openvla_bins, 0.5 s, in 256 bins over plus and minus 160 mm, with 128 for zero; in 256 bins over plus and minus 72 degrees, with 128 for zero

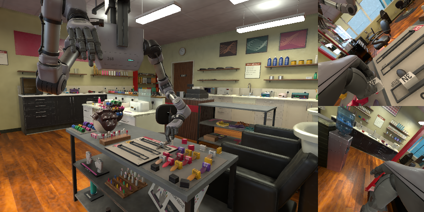R -203 -142 527, 12 98 12, 48 5 -88, 96, tips 15 -12 123, 26 105 124, 5 106 125, -16 106 122, -40 102 103. L 70 212 1066, -10 99 -9, 68 13 72, 11, tips 14 -33 125, 21 -58 126, 5 -59 125, -12 -42 56, -28 -39 51. Base. Camera 431, 1 -99 -13

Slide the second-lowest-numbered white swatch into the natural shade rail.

128 128 128 128 128 128 255 128 128 128 128 128 128 128 128 128 128 128 128 128 128 128 119 142 162 124 129 130 0 128 128 128 128 128 128 128 128 128 128 128 128 128 128 128 128 128 128
